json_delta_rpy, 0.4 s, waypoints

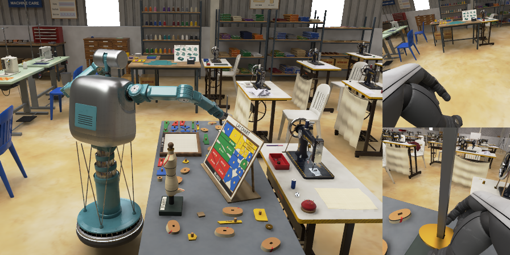R 543 -645 93, 52 26 -81, 47 -88 2, 33, tips 15 14 125, 15 79 125, 6 43 74. L 538 371 283, 45 -34 -82, -64 -76 -3, 18, tips 15 -24 124, 15 -70 125, 7 -43 74. Base. Camera -1559 -1513 854, 83 45 -33, 48 -88 1

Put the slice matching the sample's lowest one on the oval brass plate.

{"right": {"position": {"x": -76.5, "y": 64.4, "z": 77.0}, "rotation": {"roll": 0.3, "pitch": -0.3, "yaw": 4.7}, "grip": 0.35, "thumb": {"thumb_x": -0.2, "thumb_y": 0.2, "thumb_z": 0.0}, "index": {"index_x": 0.0, "index_y": 0.2, "index_z": 0.0}, "middle": {"middle_x": 0.0, "middle_y": -0.1, "middle_z": 0.0}}, "left": {"index": {"index_x": -0.2, "index_y": 0.1, "index_z": 0.0}, "middle": {"middle_x": 0.0, "middle_y": -0.1, "middle_z": 0.2}}, "base": {"forward": -0.1, "left": -0.1, "turn_left": 0.0}}
